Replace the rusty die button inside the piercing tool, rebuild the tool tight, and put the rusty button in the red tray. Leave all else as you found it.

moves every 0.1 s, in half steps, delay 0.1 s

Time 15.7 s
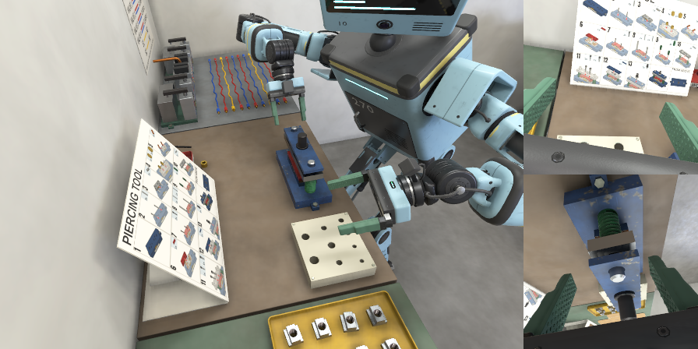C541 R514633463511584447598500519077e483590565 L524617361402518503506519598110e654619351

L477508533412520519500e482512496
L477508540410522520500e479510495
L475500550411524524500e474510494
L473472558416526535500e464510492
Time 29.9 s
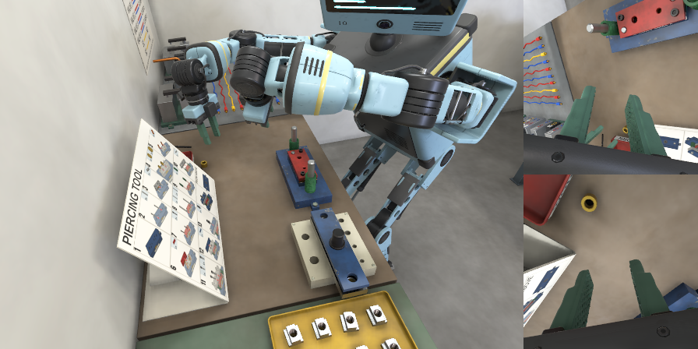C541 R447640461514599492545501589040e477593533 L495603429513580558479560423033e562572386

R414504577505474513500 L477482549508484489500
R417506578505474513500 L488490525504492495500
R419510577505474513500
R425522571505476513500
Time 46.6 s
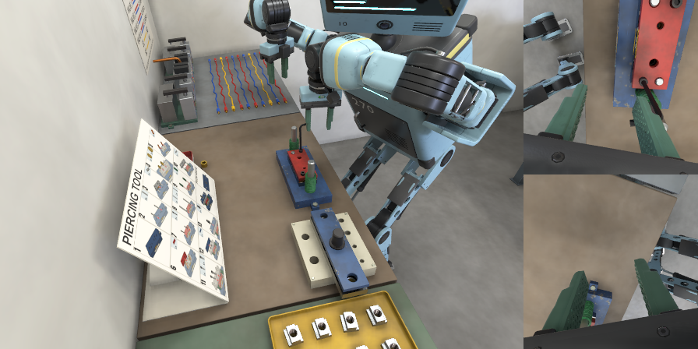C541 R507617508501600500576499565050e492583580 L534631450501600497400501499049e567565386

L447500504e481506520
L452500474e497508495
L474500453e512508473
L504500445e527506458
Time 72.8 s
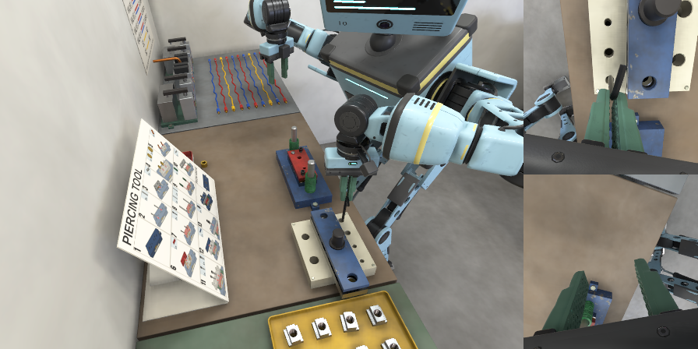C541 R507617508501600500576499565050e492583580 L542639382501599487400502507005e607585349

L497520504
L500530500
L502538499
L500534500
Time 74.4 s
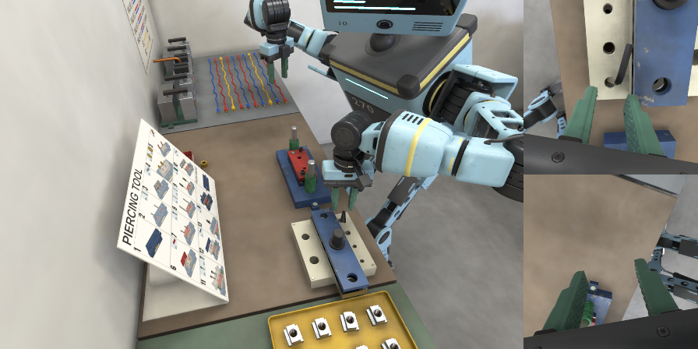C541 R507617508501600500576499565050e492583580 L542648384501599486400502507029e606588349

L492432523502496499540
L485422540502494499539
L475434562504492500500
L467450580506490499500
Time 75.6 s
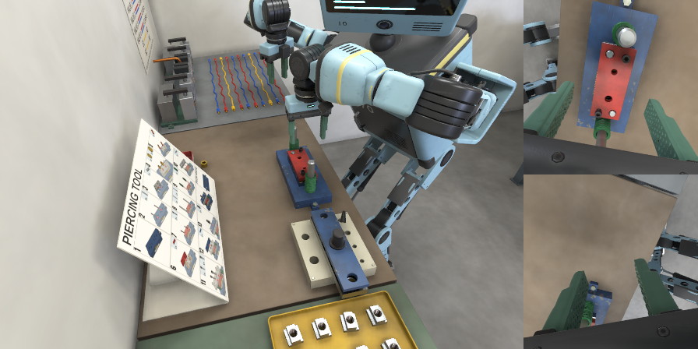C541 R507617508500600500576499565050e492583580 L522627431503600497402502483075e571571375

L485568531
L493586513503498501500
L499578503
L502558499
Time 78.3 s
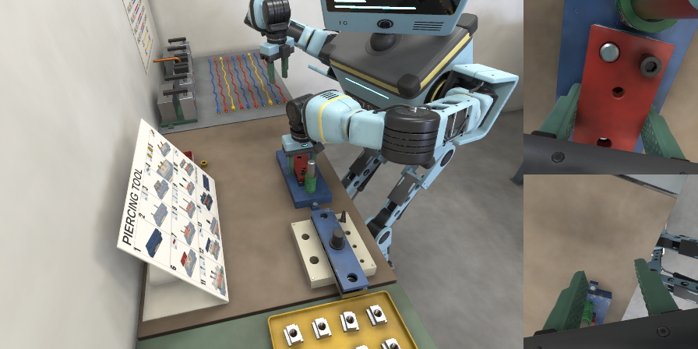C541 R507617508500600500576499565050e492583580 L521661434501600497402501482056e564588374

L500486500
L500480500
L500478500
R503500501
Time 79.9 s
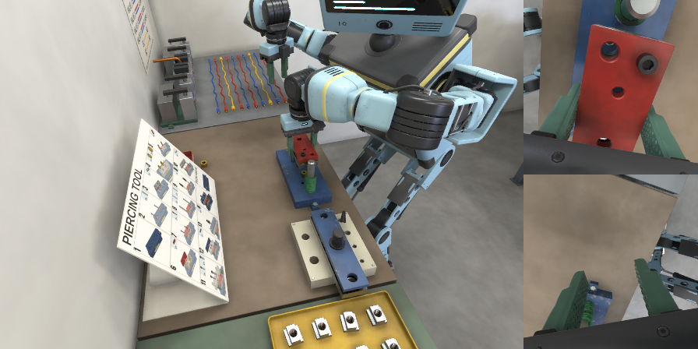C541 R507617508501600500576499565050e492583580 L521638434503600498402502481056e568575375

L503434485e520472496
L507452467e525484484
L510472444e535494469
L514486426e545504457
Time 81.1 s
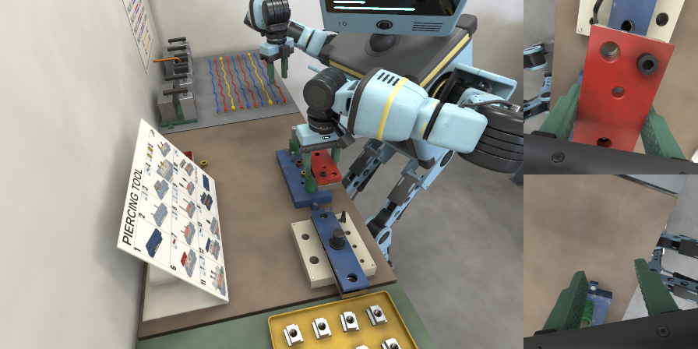C541 R507617508501600500576499565050e492583580 L529627390503600498402503482056e597579354

L517492415e544514480
L516490421e540508485
L511490441e527502492
L507490459498500501500e518502495
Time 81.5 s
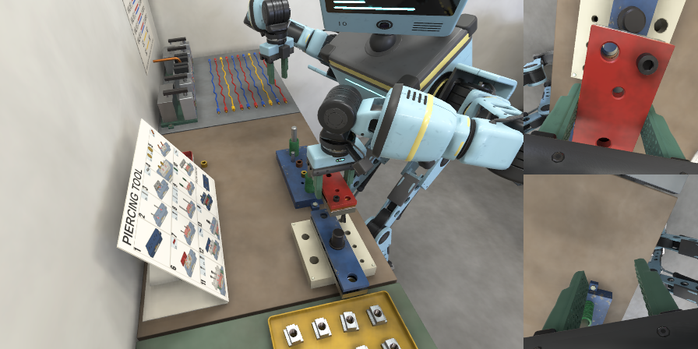C541 R507617508501600500576499565050e492583580 L533628372504600498402503482056e605582351

L504488482e508500498
L501488497e502500499
Le496496502
hold
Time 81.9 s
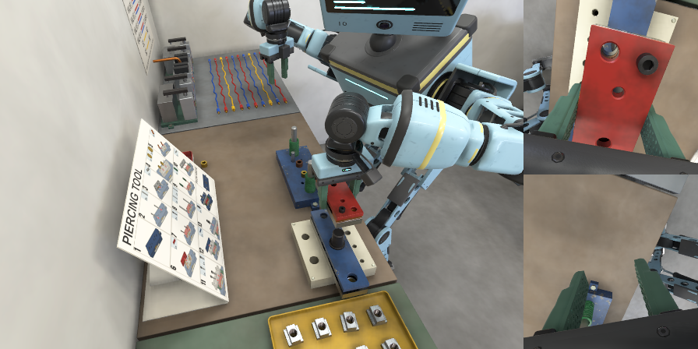C541 R507617508501600500576499565050e492583580 L534628368503600498402503482056e606583350

hold
hold
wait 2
L502488504
hold
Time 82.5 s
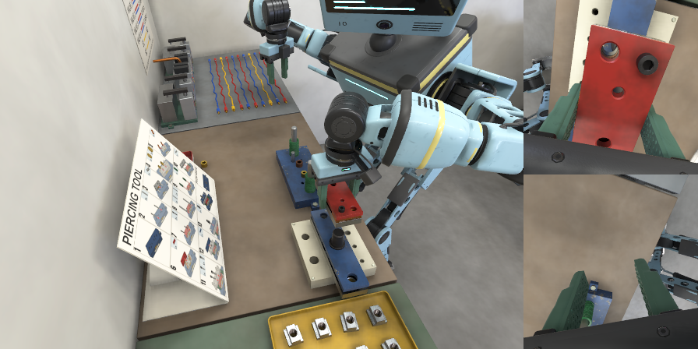C541 R507617508501600500576499565050e492583580 L534628369503600498402503482056e606582350

hold
hold
R504504482498504501494
R509510458498506501500
R515516432500510500500
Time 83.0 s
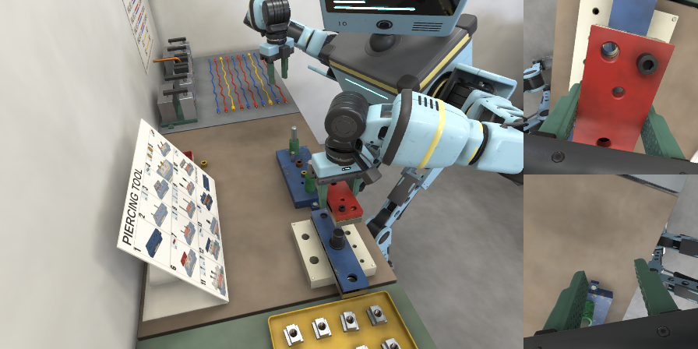C541 R507618505500600500577500564044e490582576 L534628369503600498402503482056e606582351

R518518412500514500500
R519520403500514500500e471466397
R521522402500514500500e478468393
R521520402500514500500e484474392
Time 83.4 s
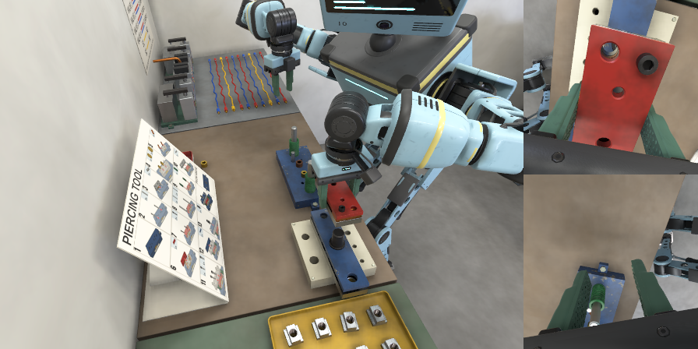C541 R511622486500600501582500557044e484575554 L534628369503600498402503482056e606582350

R520520404497514499500e491482397
R519522403497514499500
R519520403498514501500
R521520402498516501500
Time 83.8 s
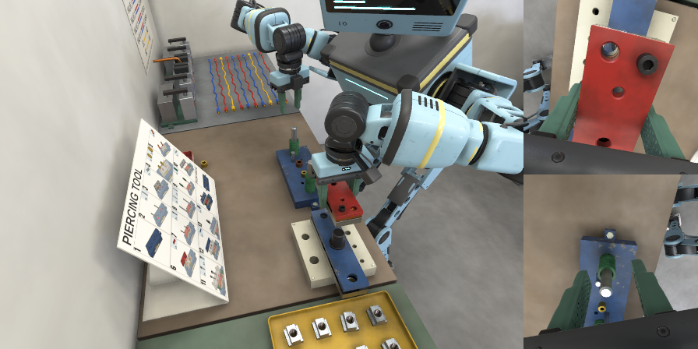C541 R515626465500600501588499548044e483572532 L534628369503600498402503482056e606582350

R520522404498516501500 L501490502
R517532411499514498500e515506412
R517546422499510498500e517510422
R510566449498506501500e506528444
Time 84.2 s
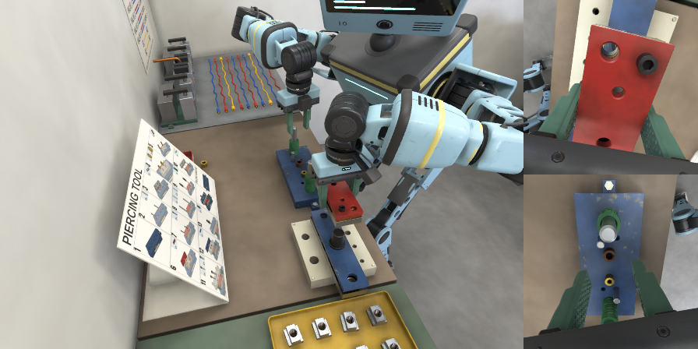C541 R519633445501600501593499538044e486574512 L534628369503600498402503482056e606582351

R504582475498504501500e495542466
R501574493e491538484
R500556500e495524491
R501528502e496512500
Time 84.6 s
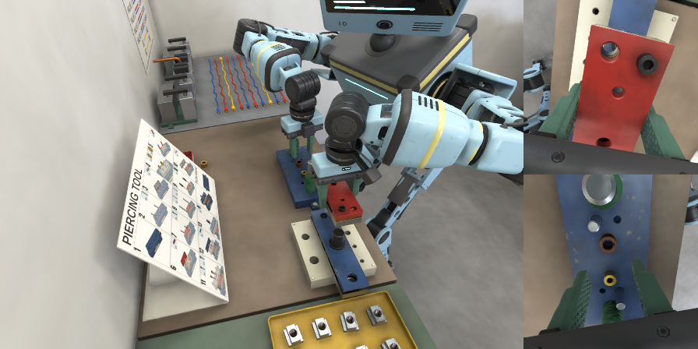C541 R520648439501600500593499536044e485581506 L534628369503600498402503482056e606582351

R501508502
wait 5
R501498502
hold
hold
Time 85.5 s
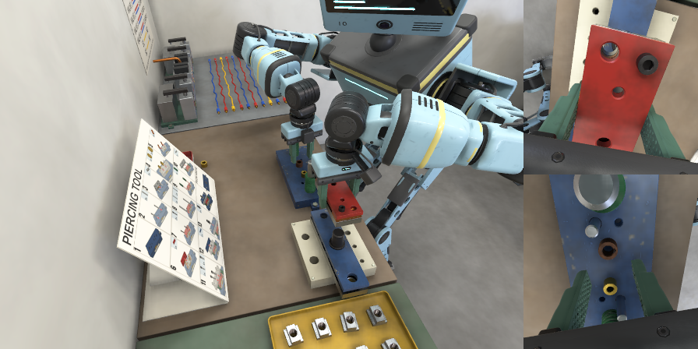C541 R520651439501600500593499536044e485582506 L534628369503600498402503482056e606582350

hold
R496516514500502500486
R491536525
R492544523
R498540513499500503500
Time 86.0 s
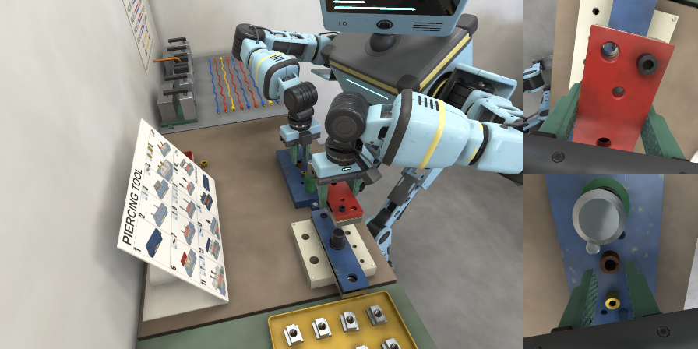C541 R519657443501600500594499535030e483585509 L534628369503600498402503482056e606582350

R500524504
R501506502500500500500
hold
R501498502500500500470
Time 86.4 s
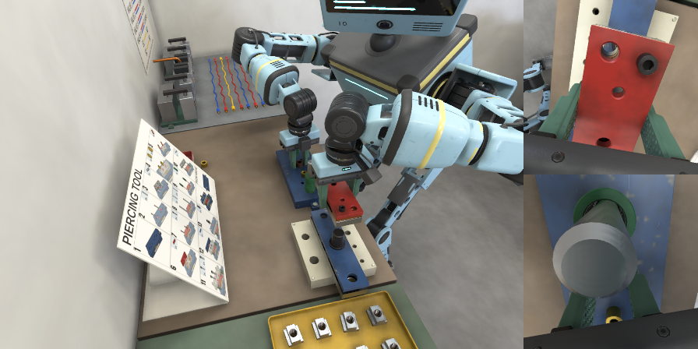C541 R519660443500600500594500535030e483586509 L534628369503600498402503482056e606582350

hold
hold
hold
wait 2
R501476502
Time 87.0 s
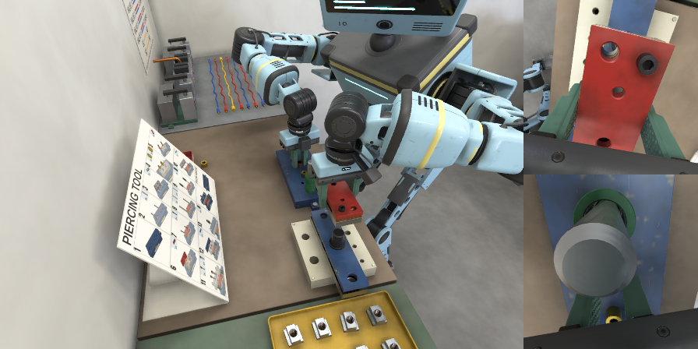C541 R519660443500600500594500535020e483586509 L534628369503600498402503482056e606582350

R499452503
R490430503
R474426507500498500500e504462528
R446450514500494500500
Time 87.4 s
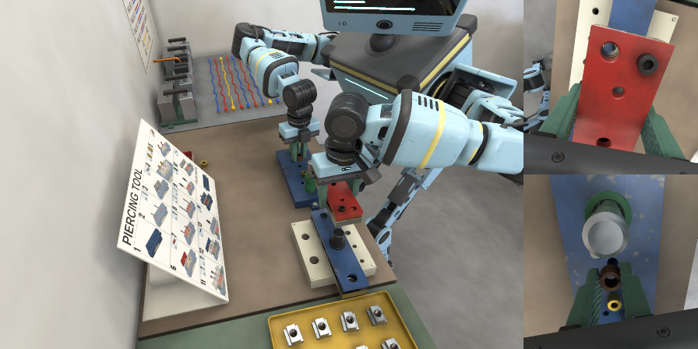C541 R517649443500600500594500535020e483580512 L534628369503600498402503482056e606583350

R419482522500492500500
R400504526500492500500
R394514527500492500500
R394518527501492502500
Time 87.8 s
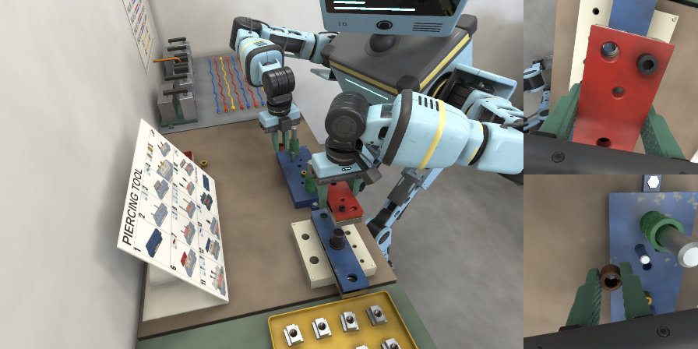C541 R499645448500600500592500540020e480583523 L534628369503600498402503482056e606583350

R393518529499492503500e490518540
R395516528498490501500
R395518526498490501500
R402530525501492502500
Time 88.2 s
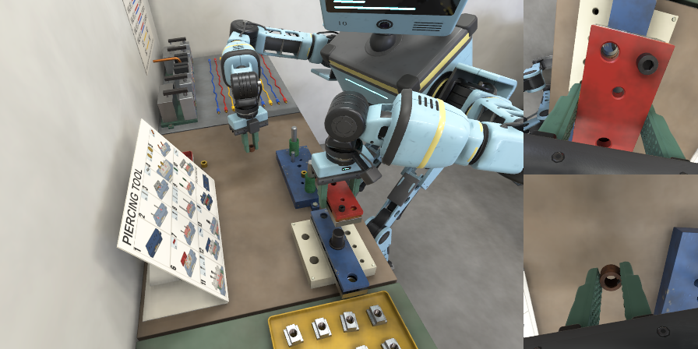C541 R476649454501600500589500547020e478588531 L534628369503600498402503482056e606582351

R411538521501494502500
R442546516501496502500
R473546508
R492530502498498501500
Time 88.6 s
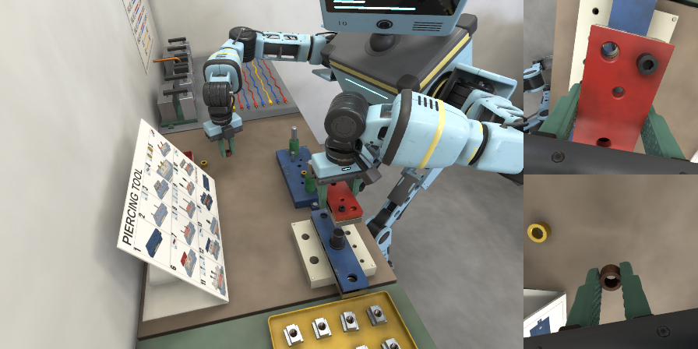C541 R460658458500600501587500550020e477594532 L534628369503600498402503482056e606582350

hold
hold
hold
R503518501
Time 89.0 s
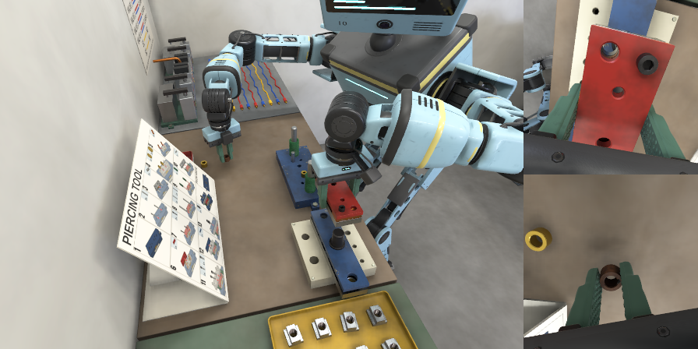C541 R459661457500600500586500551020e477595532 L534628369503600498402503482056e606582350

R503534501
R503536501
R500524500501500502500
R500512500
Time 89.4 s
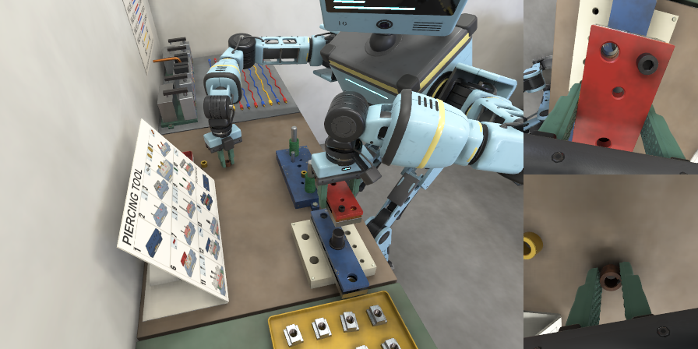C541 R459667457500600500586500551020e476598531 L534628369503600498402503482056e606582350

R500504500500500500500
Re500498496
R501504502
hold
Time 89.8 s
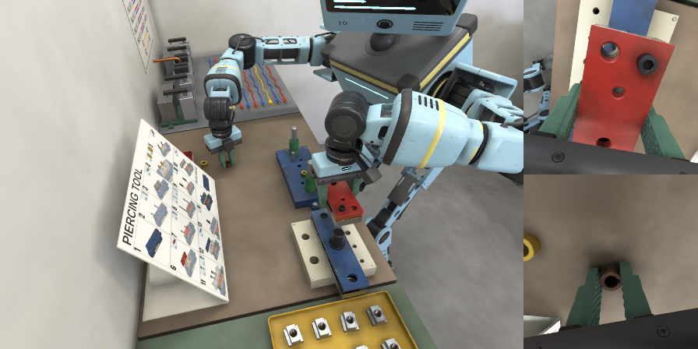C541 R459667457500600500586500551020e476598531 L534628369503600498402503482056e606582351

R501504502500500500523
hold
hold
hold
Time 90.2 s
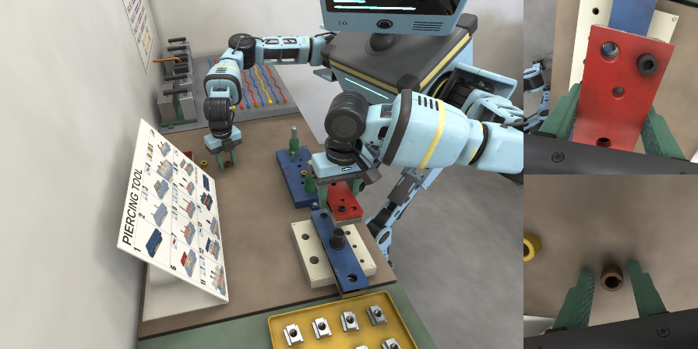C541 R459668457500600500586500551043e476598531 L534628369503600498402503482056e606582350

hold
hold
R503478501
R499456503500498500493
R486442503500484500500
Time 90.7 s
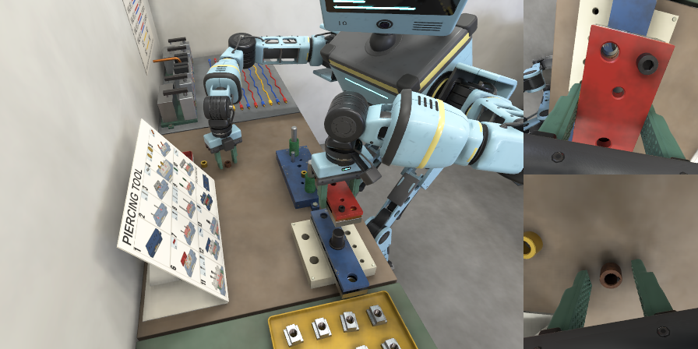C541 R459664457500600500586500551042e477596531 L534628369503600498402503482056e606582350

R469444506500470500500
R452460508500454500500
R438476511500440500500
R433488512500436500500
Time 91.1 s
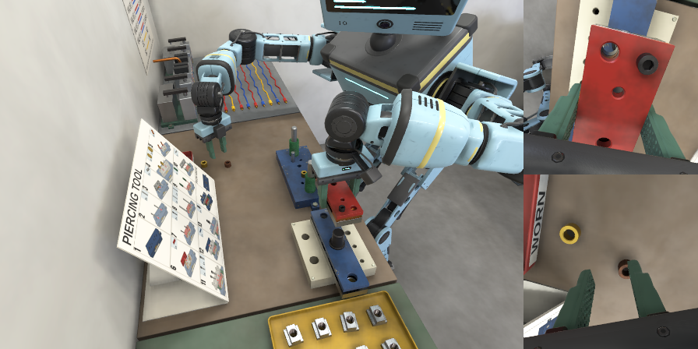C541 R449655459500600500565499576036e477594530 L534628369503600498402503482056e606582351

R438492511498438501500
R455506509499454503500
R473518506501472502500
R489514501501486502500
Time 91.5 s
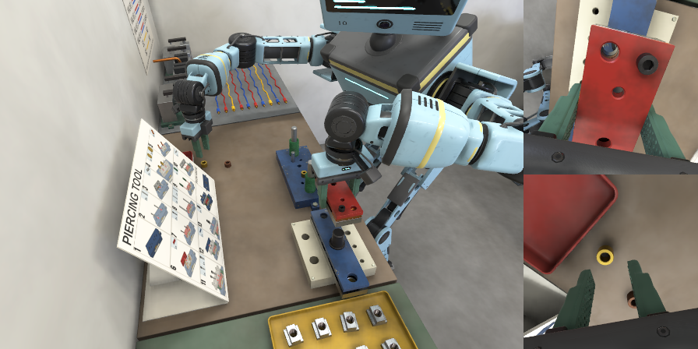C541 R439656460500600500534500594036e477597527 L534628369503600498402503482056e606582351

R498504501
hold
hold
R501522497499500498494e501506497
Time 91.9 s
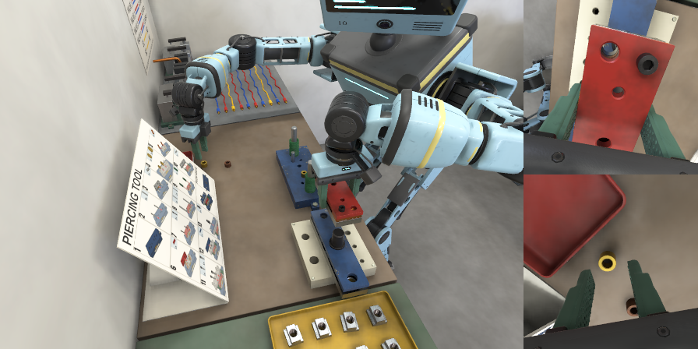C541 R439656460500600500533500594036e477597527 L534628369503600498402503482056e606582350

R502546495e499516489
R502552495
R499542498
R501526502
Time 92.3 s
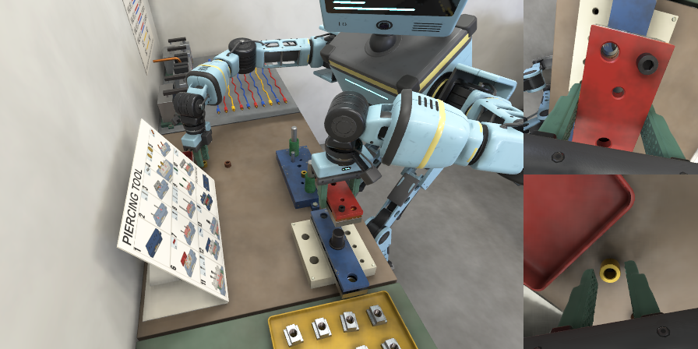C541 R439666459501600500533500594030e477601525 L534628369503600498402503482056e606583350

hold
hold
R500498500500502500470
hold
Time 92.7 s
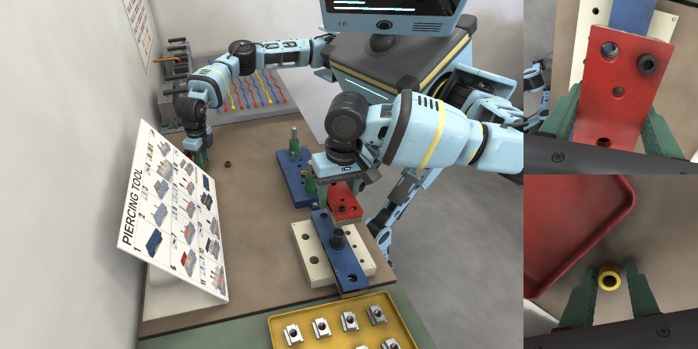C541 R439667459501600500534500594021e477601525 L534628369503600498402503482056e606583350

R501500502
hold
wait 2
R501478502
R503454501
